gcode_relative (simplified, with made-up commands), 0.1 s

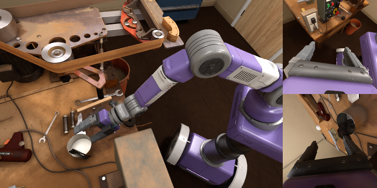R 418 -698 916, 69 -55 -47, -15 52 -84, 85. L 428 25 1112, -3 -75 -67, -100 4 0, 94. Camera 542 -491 1567, -51 -13 -85, -44 89 13

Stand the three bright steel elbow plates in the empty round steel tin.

T1 G91 G1 X-0.9 Y0.9 Z0.9
